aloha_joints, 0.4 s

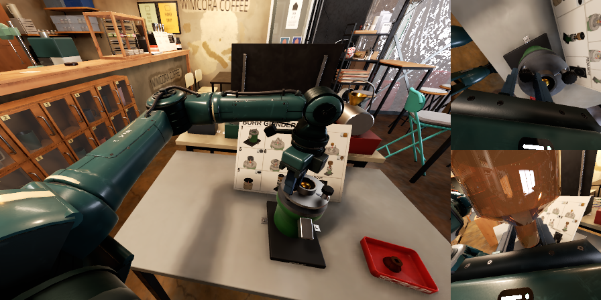R joints 95 76 -105 83 6 73 79, 478 -301 312, 17 98 1, 98 -17 0, 42. L joints 97 19 -86 93 96 -96 144, 447 28 218, 0 0 -100, 94 -34 0, 33. Torso joints 344. Base. Head 29 35. Camera 107 42 529, 72 39 -57, 48 -88 0
[1.685, 0.330, -1.503, 1.623, 1.682, -1.669, 2.521, 0.30, 1.654, 1.319, -1.828, 1.457, 0.102, 1.269, 1.384, 0.38, 0.344, 0.000, 0.000, 0.000, 0.501, 0.606]

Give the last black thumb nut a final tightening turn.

[1.692, 0.332, -1.503, 1.625, 1.687, -1.668, 2.318, 0.14, 1.658, 1.321, -1.826, 1.460, 0.101, 1.268, 1.389, 0.29, 0.342, 0.000, 0.000, 0.000, 0.499, 0.605]
